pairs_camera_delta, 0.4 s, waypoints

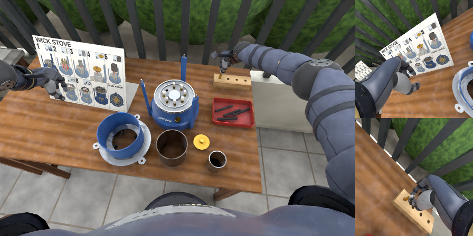R 224 -241 870, 0 50 87, -8 -86 50, 0, tips 15 35 124, 16 57 125, 6 44 71, -9 40 63, -21 39 56. L -400 -88 607, 0 51 86, 9 86 -50, 12, tips 15 -28 124, 15 -66 125, 6 -44 74, -10 -40 66, -21 -39 60. Base. Head -5 60. Camera 736, 0 -50 -87

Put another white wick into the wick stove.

R: position x=-2 y=-26 z=-48 grip=+1 thumb thumb_x=+1 thumb_y=+12 thumb_z=-4 index index_x=+1 index_y=-11 index_z=-4 middle middle_x=+0 middle_y=+0 middle_z=-4 ring ring_x=+0 ring_y=+0 ring_z=-4 little little_x=+0 little_y=+1 little_z=-3 | L: position x=+0 y=+0 z=+0 thumb thumb_x=+0 thumb_y=+0 thumb_z=+0 index index_x=+0 index_y=+0 index_z=+0 middle middle_x=+0 middle_y=+0 middle_z=+0 ring ring_x=+0 ring_y=+0 ring_z=+0 little little_x=+0 little_y=+0 little_z=+0 | head pan=+0.1 tilt=-0.1
